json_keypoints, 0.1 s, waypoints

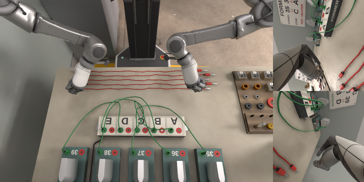R 548 -328 109, 0 -71 -70, 100 -4 3, 8, tips 16 34 135, 17 68 135, 7 47 80, -11 43 71. L 540 272 111, 1 71 -70, -100 4 2, 8, tips 16 -33 134, 17 -68 135, 7 -47 80, -11 -43 72. Base. Camera 888 8 844, -40 -4 -92, -1 100 -4
{"right": {"points": [548.7, -242.5, 193.1, 534.4, -327.7, 108.6, 561.9, -328.7, 109.4], "thumb": [15.7, 33.6, 134.6], "index": [16.7, 67.8, 135.3], "middle": [7.2, 46.8, 79.9], "ring": [-10.6, 43.4, 71.2]}, "left": {"points": [538.1, 186.7, 195.8, 525.6, 272.4, 111.5, 553.7, 271.3, 111.0], "thumb": [15.7, -33.2, 134.2], "index": [16.7, -68.2, 135.4], "middle": [7.1, -46.7, 79.6], "ring": [-11.0, -43.5, 71.5]}, "base": [0.0, 0.0, 0.000]}

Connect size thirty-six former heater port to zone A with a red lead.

{"right": {"points": [520.7, -250.1, 137.9, 506.2, -344.6, 64.1, 533.7, -345.0, 64.4], "thumb": [15.8, 33.6, 134.7], "index": [16.5, 67.8, 135.0], "middle": [7.1, 46.9, 80.0], "ring": [-10.6, 43.5, 69.7]}, "left": {"points": [511.8, 195.8, 140.8, 498.4, 290.5, 66.9, 527.1, 290.1, 66.8], "thumb": [15.5, -32.3, 134.2], "index": [16.6, -68.1, 135.3], "middle": [7.0, -47.5, 79.8], "ring": [-11.1, -43.5, 70.0]}, "base": [0.4, 0.1, 0.001]}
